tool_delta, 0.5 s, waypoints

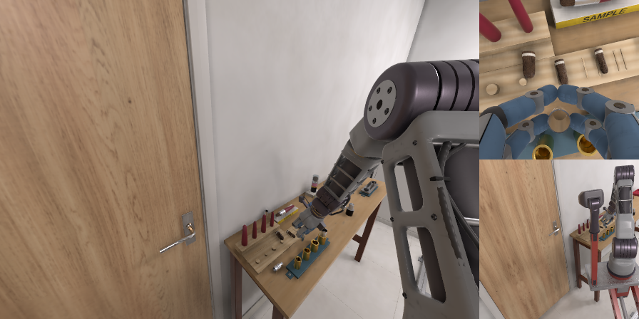R 269 532 556, -18 91 37, 90 0 44, 0, tips 18 -8 143, 18 6 143, -18 17 146, -18 -17 146. Base. Camera 617, 0 34 94, 100 0 0

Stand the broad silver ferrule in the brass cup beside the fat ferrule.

R474539468498499507500t500501500i500499500m500488496r500511496 B500500500
